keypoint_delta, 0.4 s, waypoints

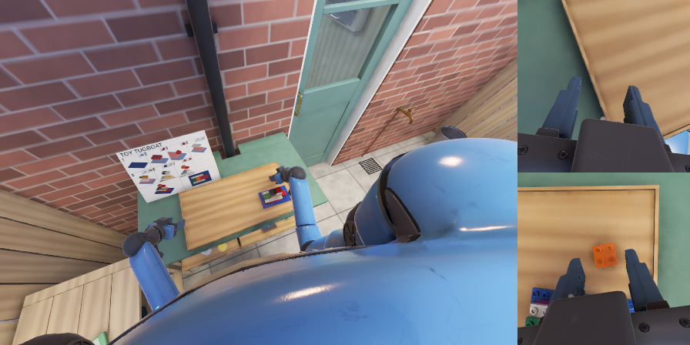R 93 806 498, -31 82 48, 84 0 54, 48. L -371 773 233, 9 82 57, 99 0 -15, 50. Base. Camera 897, 0 84 54, 100 0 0

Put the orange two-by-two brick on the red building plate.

R487537519 L500500500 B500500500
